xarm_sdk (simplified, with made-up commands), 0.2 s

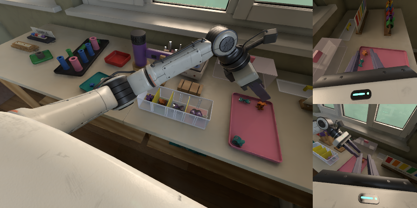R 465 -273 228, 79 45 -43, 50 -87 0, 18. L 578 -157 93, 26 -73 -64, -94 -34 0, 40. Base. Head 25 52. Camera 138 32 424, 56 27 -78, 43 -90 0
right.set_servo_cartesian([465.0, -273.4, 228.4, -180.0, -64.8, 29.8])
right.set_gripper_position(120)
left.set_servo_cartesian([578.2, -157.4, 92.8, 179.6, -50.5, -69.8])
left.set_gripper_position(268)
base.move(0.0, 0.0, 0.0)
head.move(25.4, 51.7)

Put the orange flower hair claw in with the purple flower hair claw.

right.set_servo_cartesian([465.0, -273.3, 228.5, -179.9, -64.8, 29.8])
left.set_servo_cartesian([595.9, -190.8, 82.5, 179.9, -51.0, -67.0])
base.move(-0.2, 0.0, 0.0)
